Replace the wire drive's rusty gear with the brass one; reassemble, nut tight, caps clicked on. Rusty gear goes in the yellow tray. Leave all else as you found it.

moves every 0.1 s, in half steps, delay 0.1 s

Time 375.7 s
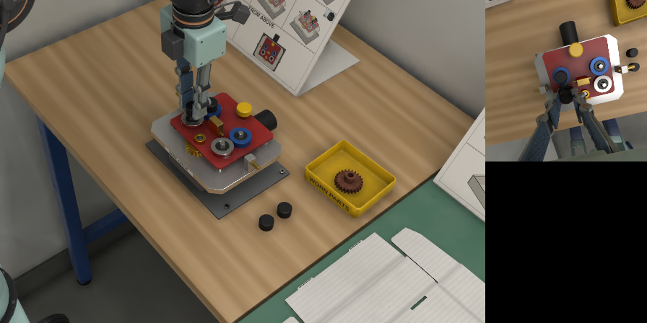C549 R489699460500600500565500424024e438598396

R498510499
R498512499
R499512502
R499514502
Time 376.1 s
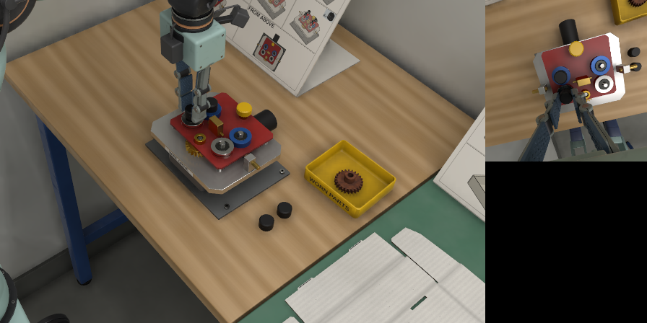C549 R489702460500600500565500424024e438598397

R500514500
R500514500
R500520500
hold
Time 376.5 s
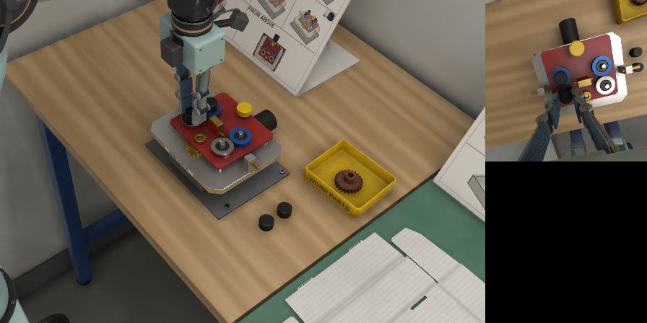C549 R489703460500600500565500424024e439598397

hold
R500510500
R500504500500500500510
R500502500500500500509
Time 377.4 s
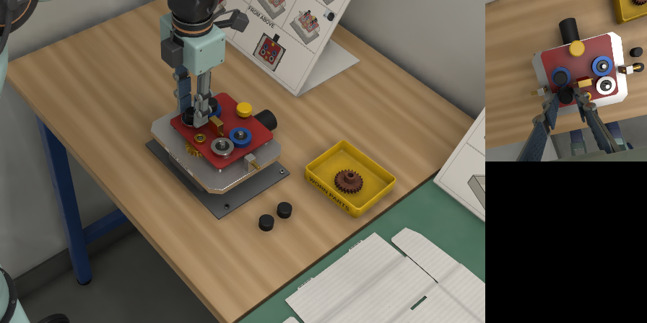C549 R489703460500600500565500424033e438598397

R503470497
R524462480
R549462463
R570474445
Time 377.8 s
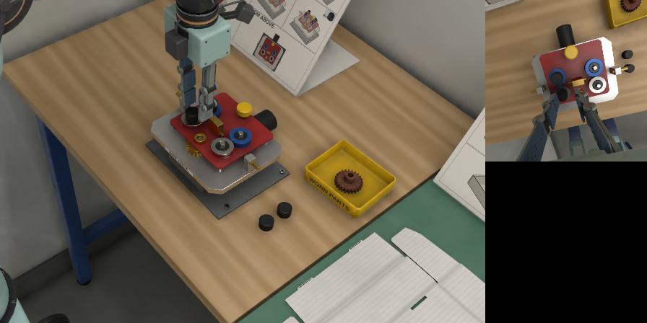C549 R494695455500600500565500424033e438597394

R584488434
R590498428
R590502428498500499500
R589508428
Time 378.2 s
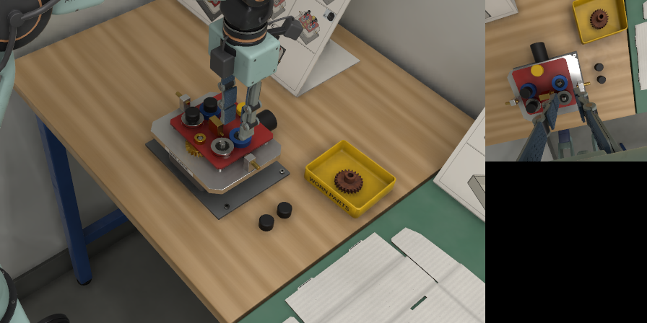C549 R513694440500600500565500424033e445599392

R584518434
R573546443
R558574453
R533590475
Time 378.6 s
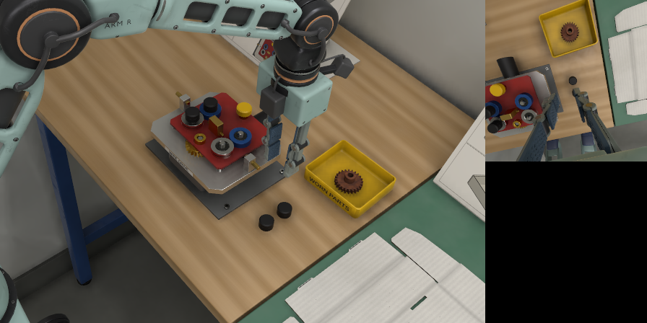C549 R529703428499600500565501424033e456604391

R513590490
R501570498
R498544499
R499520502
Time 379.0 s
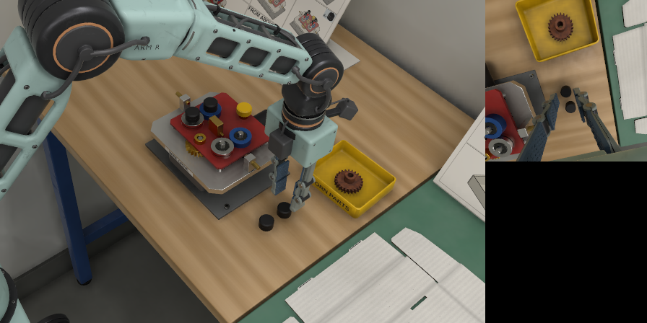C549 R531718426500600500565500424033e461608393

R499506502
hold
hold
hold
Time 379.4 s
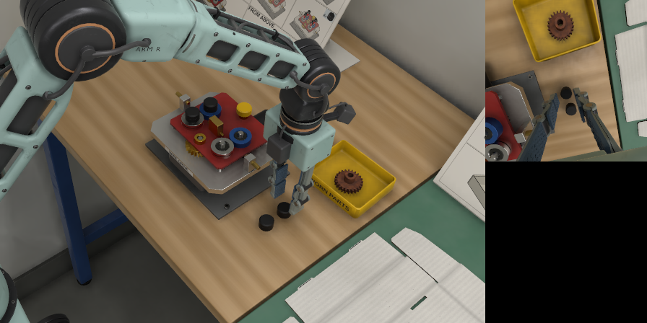C549 R531719427500600500565500424033e461608393

R498514499
R498526499
R498530499
R500526500
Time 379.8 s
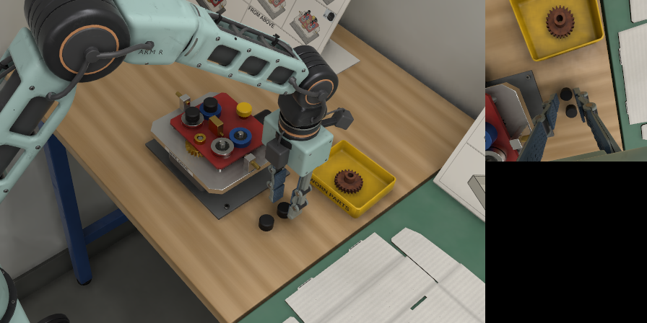C549 R530724426500600500565500424033e462609394

R500516500
hold
hold
R500500500500500500480
hold
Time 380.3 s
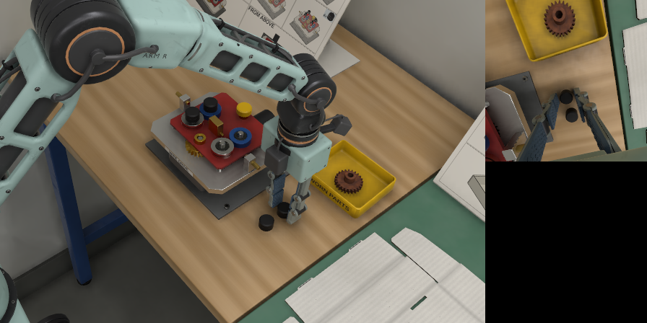C549 R530726426500600500565500424033e463610394

hold
hold
hold
hold
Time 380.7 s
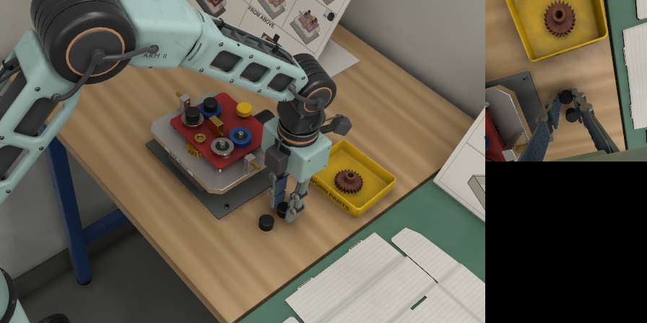C549 R530726426500600500565500424024e463610394

hold
hold
R500482500
R500458500
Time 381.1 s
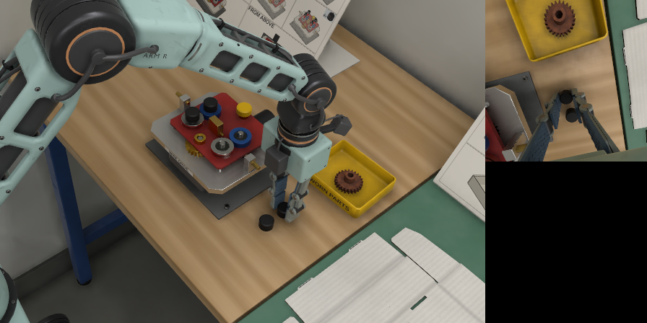C549 R530726426500600500565500424024e463610394

R500424500
R498400504
R487386514
R474390530
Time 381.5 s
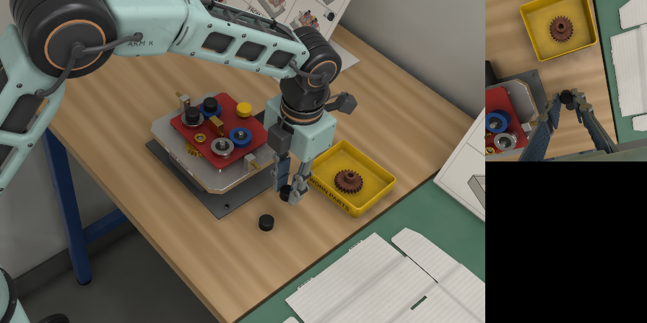C549 R530708427500600500565500424024e455604391

R453420558
R433458582
R425492592
R432516581
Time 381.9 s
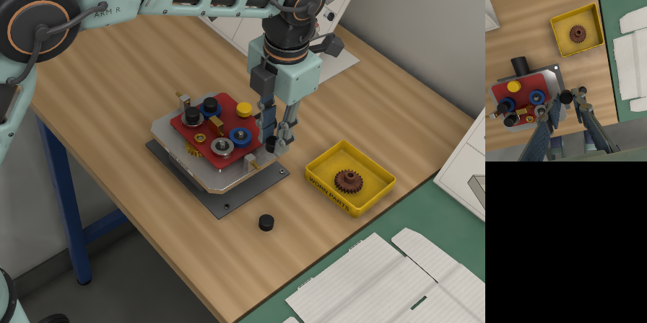C549 R518693441500600500565500424024e447601394

R457532553
R479536523
R495522507
R499506502
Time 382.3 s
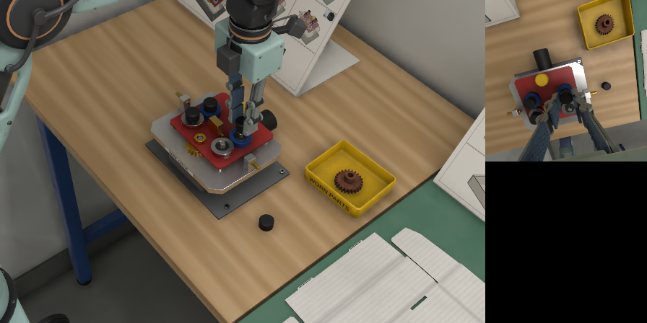C549 R510699450500600499565499424024e447601397

hold
hold
R501506498
R499510497
R498512499
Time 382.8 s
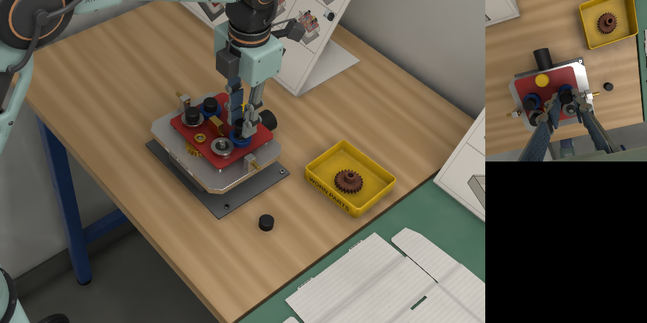C549 R510700450500600500565500424024e447602397

R500512500
R500514500
R500514500
R500516500
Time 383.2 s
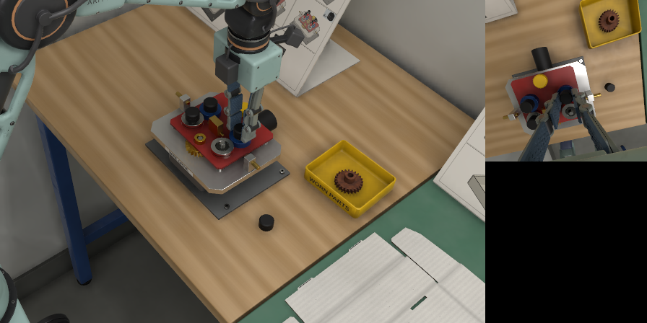C549 R510702450500600500565500424024e447602397

R500520500
R500520500
hold
hold
R500512500
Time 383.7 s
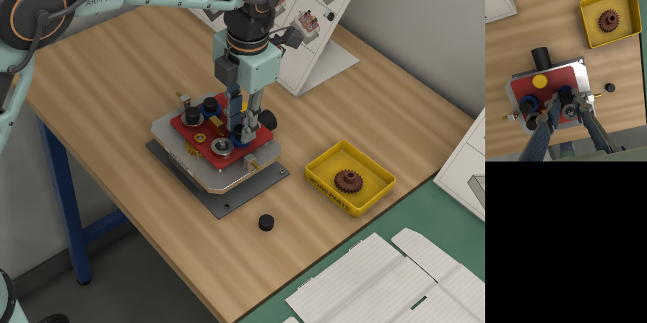C549 R510703450501600500565500424024e448602397

R500504500499500502510
R500502500500500500509
hold
hold
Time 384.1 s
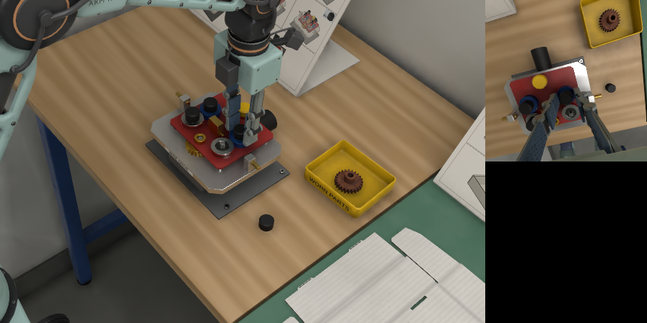C549 R510703450500600500565500424033e447602397

hold
hold
R500484500
R502468495
R513460466
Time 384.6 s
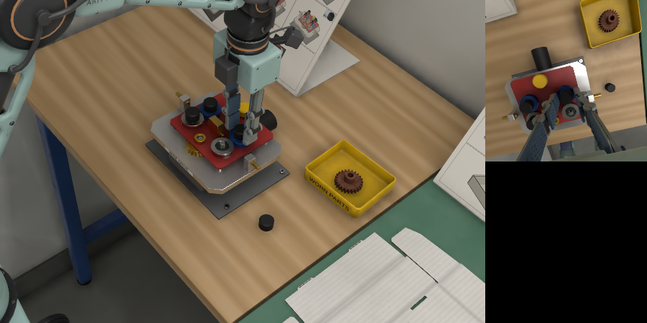C549 R510701450500600500565500424033e447601396

R528462431
R539478406
R541502396
R537538401
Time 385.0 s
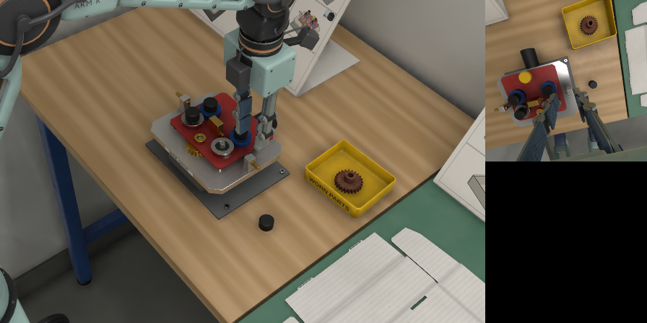C549 R516695434501600501565500424033e445599389

R532568418
R519590452
R509596480
R502578495
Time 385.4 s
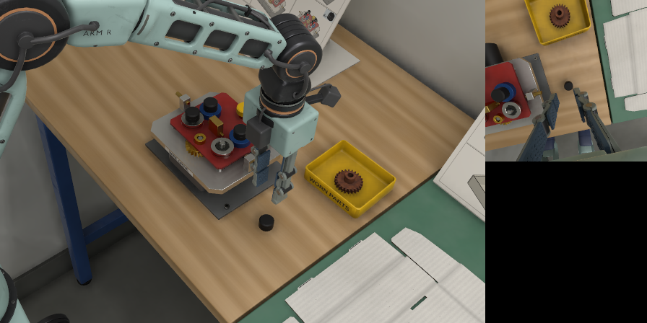C549 R522710420500600501565501424033e452601388

R501548498
R498522499
hold
hold
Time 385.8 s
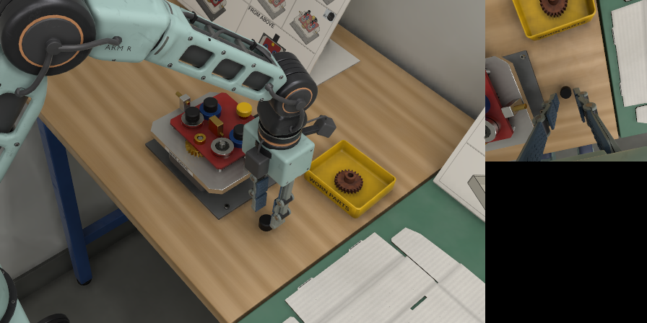C549 R522720419500600500565500424033e454603389

hold
R500512500
R499524502
R499528502
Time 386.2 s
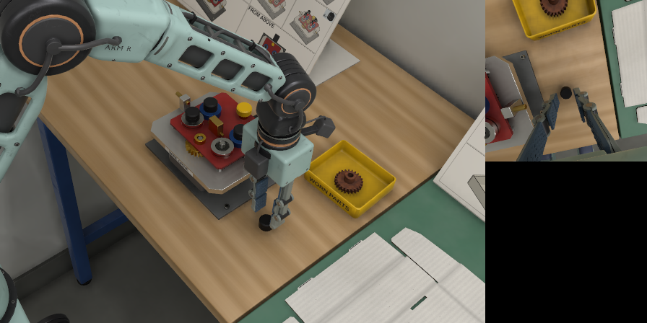C549 R522721419500600500565500424033e455604390

R500526500
R500516500
hold
hold
